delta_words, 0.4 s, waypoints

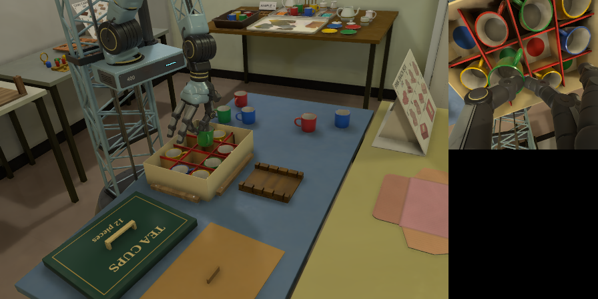R -140 628 1169, -12 99 -10, -76 -15 -64, 0, tips 0 -11 175, 30 97 176, 0 9 177, -30 95 176. Base. Camera 767, -4 52 85, 100 8 0

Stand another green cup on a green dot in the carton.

R down 50 tipaway 0t500521489i500500500m500469481r500500500 B500500500
